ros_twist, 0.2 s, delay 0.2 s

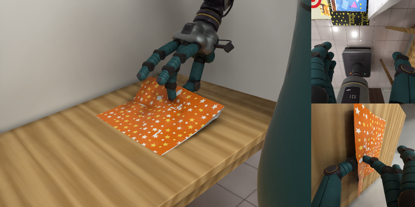R 148 -771 47, 70 9 -71, 70 9 71, 0, tips 0 -20 231, 37 124 232, 0 8 234, -37 124 232. L 644 -107 219, 0 0 -100, 0 -100 0, 202, tips 0 120 232, 37 -117 234, 0 -117 234, -37 -117 234. Camera 716 -153 414, -56 -71 -43, -76 65 -9

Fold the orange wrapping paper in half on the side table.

right_twist: {linear: {x: 0.001, y: 0.000, z: 0.000}, angular: {x: 0.00, y: 0.00, z: 0.00}}
right_gripper: {position: 0.000}
right_thumb: {thumb_x: 0.000, thumb_y: 0.000, thumb_z: 0.000}
right_index: {index_x: 0.000, index_y: 0.000, index_z: 0.000}
right_middle: {middle_x: 0.000, middle_y: 0.000, middle_z: 0.000}
right_ring: {ring_x: 0.000, ring_y: 0.000, ring_z: 0.000}
left_twist: {linear: {x: 0.000, y: 0.001, z: 0.000}, angular: {x: 0.00, y: 0.00, z: 0.00}}
left_gripper: {position: 0.202}
left_thumb: {thumb_x: 0.000, thumb_y: 0.000, thumb_z: 0.000}
left_index: {index_x: 0.000, index_y: 0.000, index_z: 0.000}
left_middle: {middle_x: 0.000, middle_y: 0.000, middle_z: 0.000}
left_ring: {ring_x: 0.000, ring_y: 0.000, ring_z: 0.000}
